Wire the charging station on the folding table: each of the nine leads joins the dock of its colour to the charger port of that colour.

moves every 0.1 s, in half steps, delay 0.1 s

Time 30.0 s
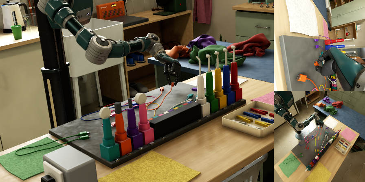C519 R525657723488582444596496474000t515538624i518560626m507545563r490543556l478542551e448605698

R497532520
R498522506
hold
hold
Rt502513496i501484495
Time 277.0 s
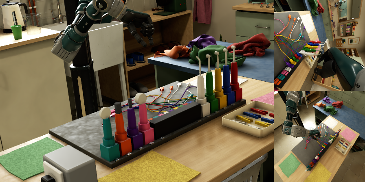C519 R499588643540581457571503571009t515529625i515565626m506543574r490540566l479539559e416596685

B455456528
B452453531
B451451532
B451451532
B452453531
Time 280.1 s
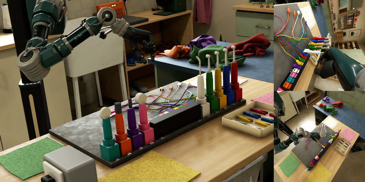C519 R502606648532581451582502557010t515528625i515565626m506543574r490540566l479539559e396596634

R552540582502526498500
R551540578502526498500e599538534
R554542582502528498500
R560546591502530498500
R562546593500530498500
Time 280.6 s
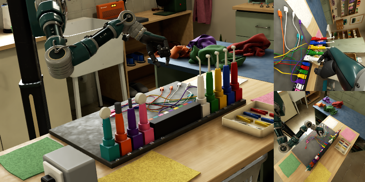C519 R515617668519582446593502536010t515528625i515565626m506543574r490540566l479539559e421600638

R562546595500530498500
R562546595500530498500
R562546593500530500500
R560548593500530500500
R560548593500532498500
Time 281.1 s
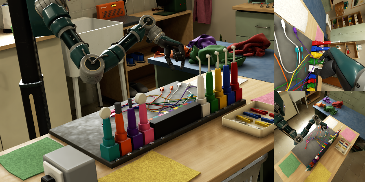C519 R531629691505582443599501510010t515528625i515565626m506543574r490540566l479539559e445615667

R560548593500532498500
R562548591500530498500
R562550591500530498500
R558550587500528498500
R553550580500526498500
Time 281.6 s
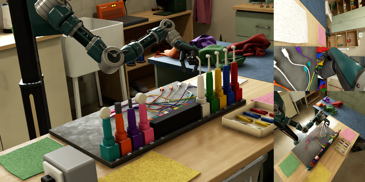C519 R547641714489582443598501483010t515528625i515565626m506543574r490540566l479539559e461615698

R541550562500520498500
R524548539502512498500
R509538516502506498500
R500522502
hold
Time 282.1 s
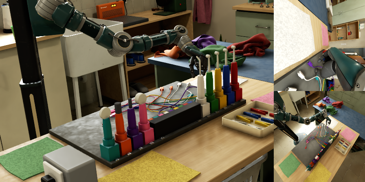C519 R556653727481582445595500467010t515528625i515565626m506543574r490540566l479539559e469605720

hold
hold
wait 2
R498520494498496498500
R499542488498494496500
R497550488498494496500
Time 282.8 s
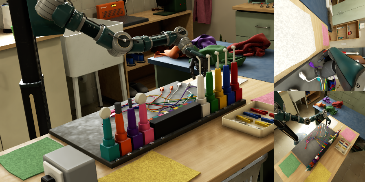C519 R556655727483582445595499468010t515528625i515565626m506543574r490540566l479539559e469606720

R498538494
R498522500
hold
hold
hold
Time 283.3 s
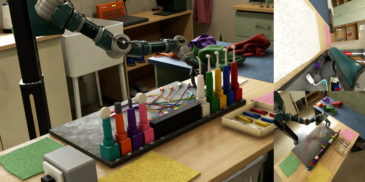C519 R556663725485582444596497471010t514528625i515565626m506543574r490540566l479539559e467608720

R496502502
R496504502t502501500
hold
R498504500
hold
Rt504500500
